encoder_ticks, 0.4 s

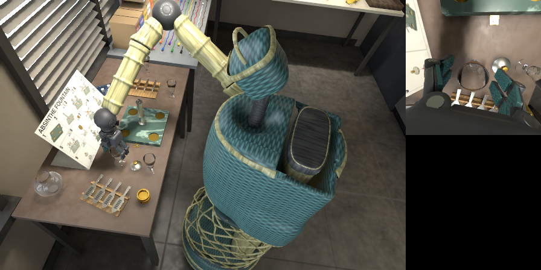R joints 123 9 51 110 115 51 173, 612 105 859, 1 0 -100, -100 2 -1, 85. Torso joints 569. Base. Camera 34 593 1869, 19 -59 -78, -92 -39 7
3443,2146,2629,3304,3355,2632,4011,85,569,0,0,2048

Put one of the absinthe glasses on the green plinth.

3442,2145,2629,3304,3355,2632,4012,50,569,0,0,2048
